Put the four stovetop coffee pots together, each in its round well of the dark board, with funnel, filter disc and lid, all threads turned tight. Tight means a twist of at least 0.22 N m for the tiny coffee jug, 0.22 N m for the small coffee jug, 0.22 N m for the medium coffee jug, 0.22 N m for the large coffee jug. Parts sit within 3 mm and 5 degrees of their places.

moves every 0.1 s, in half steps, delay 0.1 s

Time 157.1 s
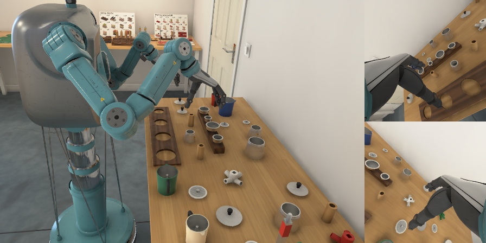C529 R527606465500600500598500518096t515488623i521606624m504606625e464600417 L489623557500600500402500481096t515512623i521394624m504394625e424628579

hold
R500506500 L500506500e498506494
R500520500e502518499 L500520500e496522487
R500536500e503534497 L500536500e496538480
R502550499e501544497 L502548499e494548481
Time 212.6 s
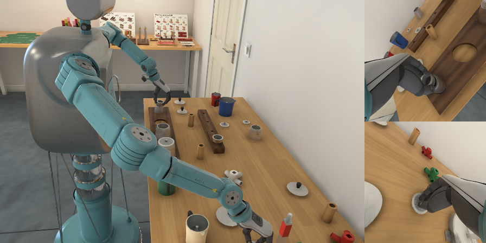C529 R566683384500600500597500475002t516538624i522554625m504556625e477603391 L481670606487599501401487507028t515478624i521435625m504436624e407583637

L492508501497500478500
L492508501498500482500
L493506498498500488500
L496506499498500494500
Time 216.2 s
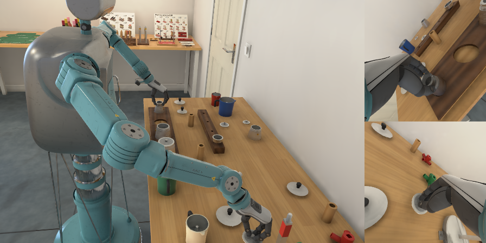C529 R563672389500600499598499481003t515537624i521554625m504556625e472597384 L480671606504600501400503508031t515480624i521433625m504435624e403582637

R454464592501470502500t500509497i500495498 L498488501499500503500t500505500i500493500m500491501
R452472595501470502500t500510497m501494498 L498474501497500505500t500510500i500487500m500481501
R452478595501470502500i499495498 L500464500497500505500t500514500i500484500m500480500
R452482595503468501500e494486494 L501464497499500504500t500515500i500483500m500483500
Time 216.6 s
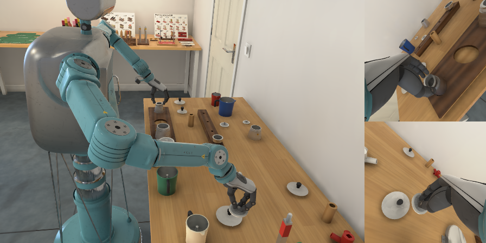C529 R553662410500600499600500504002t515537624i522553625m504556626e466592378 L480667606501600500400501508050t515488624i521423626m504422626e400580636

R452486595503468501500m500494497 L500478500t500509500
R452488595500468500500 L500494500t500503500
R451490597500468500500t500508497i499497498m500495497
R451492597501468502500t500507498i500498499 Lt500499500
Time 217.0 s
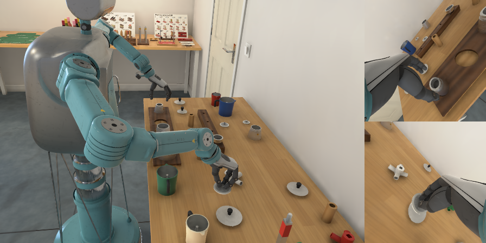C529 R542659431501600499596500528002t515537624i521553625m504555626e466591378 L480664606500600500400500508074t515498625i521409626m504409625e399579636

R453494597501468502500
R453494597501468502500 L500500500
R452494595500470500500i499497499
R453496597502470499500e531510524
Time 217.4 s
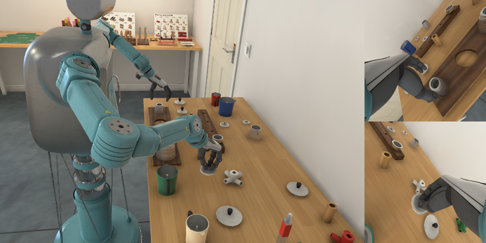C529 R531658452500600499586501550003t515537624i522554625m504556625e470594382 L480664606500600500400500508074t515498624i521409626m504409625e399579636

R453496597503468501500
R451498597501468502500
R451498595500468500500i500496499
R452498595500468500500
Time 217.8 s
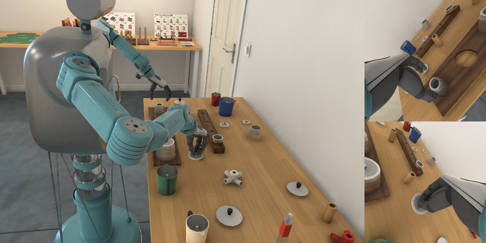C529 R521657473500600500572500569003t515537624i521554625m504556625e479597390 L480664606500600500400500508074t515498624i521409626m504409625e399579636

R453498597500468500500
R453500597501468502500e547514563
R453500597501468502500e546510567
R453500597502470499500e540516573
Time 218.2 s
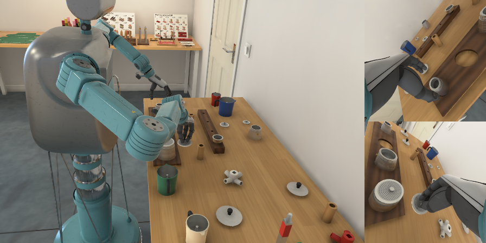C529 R511657491500600499556501583003t515537624i521554625m504556625e486600400 L480664606500600500400500508074t515498624i521409626m504409625e399580636

R451502595502470499500e537514578
R451504595500468500500e533512584
R452504595500468500500e528512588
R452506595501470502500e523510591
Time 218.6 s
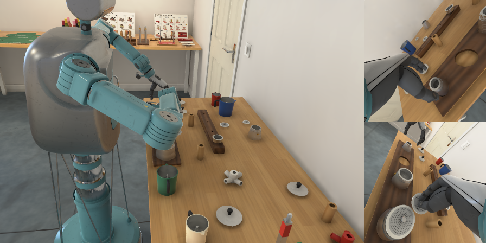C529 R499657515500600499532501595003t515537624i521554625m504555625e496604422 L480663606500600500400500508074t515498624i521409626m504409625e399579636

R454512594501470502500
R456516587502472499500
R467520563502480499500t500509497
R482522535502488499500t500510497i499496498
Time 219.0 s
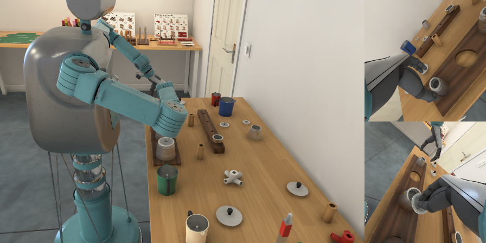C529 R491660532500600499513501599003t515537624i521554625m504555625e498606437 L480664606500600500400500508074t515498624i521409626m504409625e399579636

R493516513i499495498m501495498
hold
R500500500500500500500t500507498i500497499
hold
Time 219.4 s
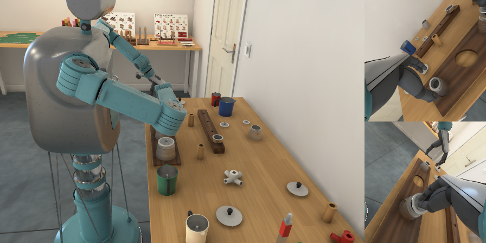C529 R488663537500600500508500600002t515537624i521554625m504556626e497608441 L480664606500600500400500508074t515498624i521409626m504409625e399579636

hold
R499504498
R499508498
R497510499
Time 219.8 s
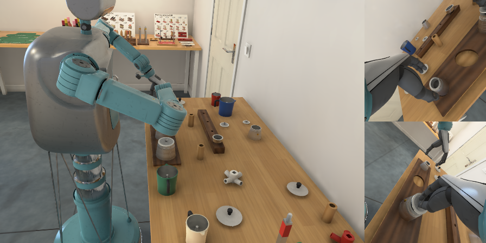C529 R488663537500600500508500600003t515537624i521554625m504556626e497608441 L480664606500600500400500508074t515498624i521409626m504409625e399579636

R499508498
R500508500
R500508500
R500506500
